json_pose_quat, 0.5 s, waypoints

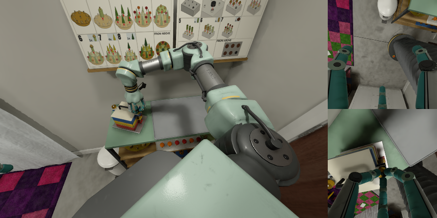R 509 -198 155, 0 0 -100, -99 15 0, 12, tips 0 -13 145, 13 6 146, -12 9 146. L 369 288 336, 0 0 -100, 19 -98 0, 142, tips 0 82 147, 71 -41 147, -71 -41 147. Base. Head -39 48. Camera 85 -49 633, 52 -42 -74, -63 -78 0
{"right": {"position": [0.509, -0.198, 0.155], "rotation": [0.002, 0.652, -0.758, 0.000], "gripper": 0.012, "thumb": [0.000, -0.013, 0.145], "index": [0.013, 0.006, 0.146], "middle": [-0.012, 0.009, 0.146]}, "left": {"position": [0.369, 0.288, 0.336], "rotation": [0.002, 0.996, 0.095, -0.001], "gripper": 0.142, "thumb": [0.000, 0.082, 0.147], "index": [0.071, -0.041, 0.147], "middle": [-0.071, -0.041, 0.147]}, "base": [0.000, 0.000, 0.000], "head": [-0.684, 0.837]}

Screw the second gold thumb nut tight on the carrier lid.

{"right": {"position": [0.510, -0.197, 0.151], "rotation": [0.002, 0.090, -0.996, 0.003], "gripper": 0.000, "thumb": [0.000, -0.014, 0.145], "index": [0.009, 0.005, 0.145], "middle": [-0.010, 0.006, 0.145]}, "left": {"position": [0.369, 0.289, 0.336]}}
